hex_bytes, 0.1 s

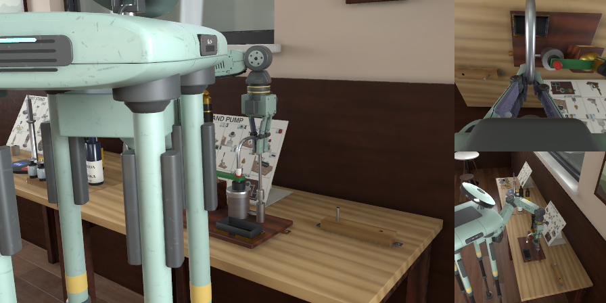R 84 283 1273, 0 100 0, -80 0 61, 9. Base. Camera 522, 0 23 97, 100 2 0

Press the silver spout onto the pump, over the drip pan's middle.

800800827800800800FEF800800800
